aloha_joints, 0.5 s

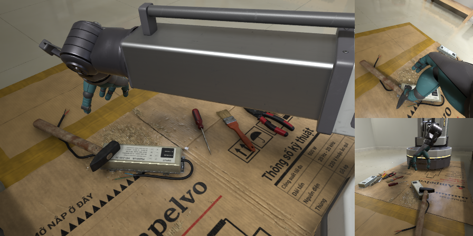R joints -19 83 239 -31 -67 103, 830 190 223, 25 26 -93, 38 -91 -15, 57, tips 13 10 122, 21 82 123, 4 83 122, -16 128 105, -32 101 99. Torso joints 10. Camera 325 434 655, 51 -53 -68, -72 -69 0
[-0.336, 1.448, 0.239, -0.532, -1.167, 1.792, 0.61, 0.013, 0.010, 0.122, 0.021, 0.082, 0.123, 0.004, 0.083, 0.122, -0.016, 0.128, 0.105, -0.032, 0.101, 0.099, 0.010]

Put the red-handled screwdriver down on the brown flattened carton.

[-0.339, 1.427, 0.245, -0.538, -1.151, 1.806, 0.62, 0.013, 0.010, 0.122, 0.021, 0.082, 0.123, 0.004, 0.083, 0.122, -0.017, 0.140, 0.094, -0.034, 0.110, 0.092, 0.010]
